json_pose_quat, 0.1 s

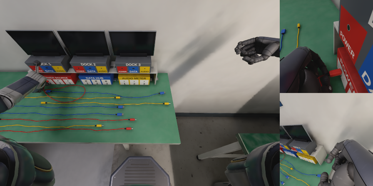R 475 -381 1141, -16 81 -56, 98 19 0, 11, tips 17 29 107, 18 66 108, 6 43 74, -10 40 66, -22 39 60. L 594 629 827, 51 1 -86, 9 -100 4, 0, tips 17 -38 105, 19 -52 107, 7 -45 63, -10 -42 56, -22 -42 51. Base. Head 0 54. Camera 104 1 1416, 59 0 -81, 0 -100 0
{"right": {"position": [0.475, -0.381, 1.141], "rotation": [0.362, -0.561, -0.683, -0.298], "gripper": 0.011, "thumb": [0.017, 0.029, 0.107], "index": [0.018, 0.066, 0.108], "middle": [0.006, 0.043, 0.074], "ring": [-0.010, 0.040, 0.066], "little": [-0.022, 0.039, 0.060]}, "left": {"position": [0.594, 0.629, 0.827], "rotation": [0.010, 0.963, 0.047, 0.264], "gripper": 0.000, "thumb": [0.017, -0.038, 0.105], "index": [0.019, -0.052, 0.107], "middle": [0.007, -0.045, 0.063], "ring": [-0.010, -0.042, 0.056], "little": [-0.022, -0.042, 0.051]}, "base": [0.000, 0.000, 0.000], "head": [0.002, 0.942]}

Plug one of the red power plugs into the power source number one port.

{"right": {"position": [0.476, -0.382, 1.141], "rotation": [0.362, -0.561, -0.682, -0.298], "gripper": 0.012, "thumb": [0.018, 0.029, 0.107], "index": [0.018, 0.065, 0.108], "middle": [0.006, 0.043, 0.075], "little": [-0.021, 0.039, 0.060]}, "left": {"position": [0.601, 0.624, 0.827], "rotation": [0.012, 0.963, 0.044, 0.264], "thumb": [0.019, -0.051, 0.098], "index": [0.023, -0.038, 0.098], "middle": [0.007, -0.044, 0.063], "ring": [-0.010, -0.043, 0.056], "little": [-0.021, -0.041, 0.051]}, "head": [-0.001, 0.940]}
